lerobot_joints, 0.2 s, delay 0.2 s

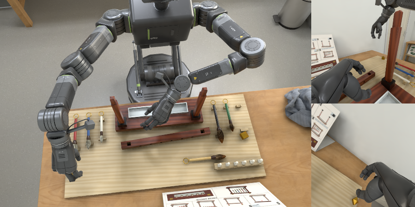R joints 118 29 -62 32 65 -81 0, 743 -374 231, 0 0 -100, 100 0 0, 34, tips 15 22 125, 24 71 125, 7 71 125, -10 40 65, -21 39 59. L joints 120 23 -107 107 35 -32 118, 552 -123 116, 6 -66 -75, -92 26 -30, 52, tips 15 -13 124, 23 -80 125, 6 -80 125, -10 -40 66, -21 -38 59. Torso joints 131. Base. Camera 919 -103 1090, -41 3 -91, 11 99 -2
{"right_j1.pos": 118.0, "right_j2.pos": 29.2, "right_j3.pos": -61.6, "right_j4.pos": 31.9, "right_j5.pos": 65.3, "right_j6.pos": -81.2, "right_j7.pos": -0.3, "right_grip.pos": 36, "right_thumb_x.pos": 15.2, "right_thumb_y.pos": 22.2, "right_thumb_z.pos": 124.7, "right_index_x.pos": 23.9, "right_index_y.pos": 71.5, "right_index_z.pos": 125.5, "right_middle_x.pos": 6.7, "right_middle_y.pos": 71.2, "right_middle_z.pos": 125.4, "right_ring_x.pos": -10.0, "right_ring_y.pos": 39.8, "right_ring_z.pos": 65.4, "right_little_x.pos": -21.1, "right_little_y.pos": 39.4, "right_little_z.pos": 59.2, "left_j1.pos": 120.2, "left_j2.pos": 22.6, "left_j3.pos": -106.9, "left_j4.pos": 106.9, "left_j5.pos": 35.1, "left_j6.pos": -31.7, "left_j7.pos": 117.9, "left_grip.pos": 54, "left_thumb_x.pos": 14.9, "left_thumb_y.pos": -12.8, "left_thumb_z.pos": 124.5, "left_index_x.pos": 23.5, "left_index_y.pos": -79.8, "left_index_z.pos": 125.4, "left_middle_x.pos": 6.4, "left_middle_y.pos": -80.4, "left_middle_z.pos": 125.1, "left_ring_x.pos": -10.2, "left_ring_y.pos": -40.0, "left_ring_z.pos": 65.8, "left_little_x.pos": -21.1, "left_little_y.pos": -38.5, "left_little_z.pos": 59.3, "t1.pos": 131.4, "forward.pos": 0.0, "left.pos": 0.0, "turn_left.pos": 0.0}

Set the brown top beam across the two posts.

{"right_j1.pos": 117.6, "right_j2.pos": 29.2, "right_j3.pos": -61.7, "right_j4.pos": 31.9, "right_j5.pos": 65.3, "right_j6.pos": -81.0, "right_j7.pos": -0.3, "right_grip.pos": 36, "right_thumb_x.pos": 15.2, "right_thumb_y.pos": 22.3, "right_thumb_z.pos": 124.7, "right_index_x.pos": 23.9, "right_index_y.pos": 71.5, "right_index_z.pos": 125.5, "right_middle_x.pos": 6.6, "right_middle_y.pos": 70.6, "right_middle_z.pos": 125.4, "right_ring_x.pos": -10.0, "right_ring_y.pos": 39.8, "right_ring_z.pos": 65.6, "right_little_x.pos": -21.5, "right_little_y.pos": 39.7, "right_little_z.pos": 58.6, "left_j1.pos": 136.4, "left_j2.pos": 14.4, "left_j3.pos": -121.0, "left_j4.pos": 99.5, "left_j5.pos": 64.7, "left_j6.pos": -38.3, "left_j7.pos": 102.8, "left_grip.pos": 55, "left_thumb_x.pos": 15.0, "left_thumb_y.pos": -12.9, "left_thumb_z.pos": 124.5, "left_index_x.pos": 24.0, "left_index_y.pos": -80.2, "left_index_z.pos": 125.4, "left_middle_x.pos": 6.3, "left_middle_y.pos": -80.4, "left_middle_z.pos": 125.1, "left_ring_x.pos": -10.3, "left_ring_y.pos": -40.4, "left_ring_z.pos": 65.9, "left_little_x.pos": -21.4, "left_little_y.pos": -38.6, "left_little_z.pos": 58.7, "t1.pos": 132.9, "forward.pos": 0.0, "left.pos": 0.0, "turn_left.pos": 0.0}
